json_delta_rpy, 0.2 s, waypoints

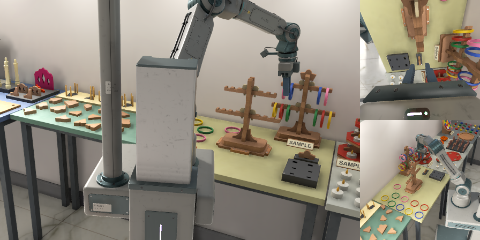R 462 -399 270, 0 -12 -99, 94 -32 4, 27. Base. Camera -1018 -86 692, 93 6 -36, 8 -100 4

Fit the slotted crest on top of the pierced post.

{"arm": {"position": {"x": -12.8, "y": -33.8, "z": -40.1}, "rotation": {"roll": 1.1, "pitch": -0.3, "yaw": 0.0}}}
